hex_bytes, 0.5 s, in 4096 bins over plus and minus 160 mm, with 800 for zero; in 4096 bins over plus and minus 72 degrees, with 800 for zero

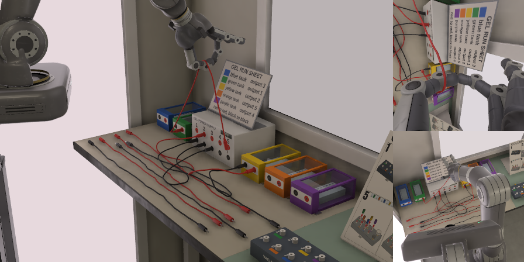R 46 459 1758, 50 80 34, 65 -60 46, 0, tips 0 -11 159, 30 94 176, 0 7 162, -30 102 174. Base. Camera 1590, -1 36 93, 100 1 0

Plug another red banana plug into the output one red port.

84F8AC88480282C7C4FFF800800800800800800800800800800800800800800800
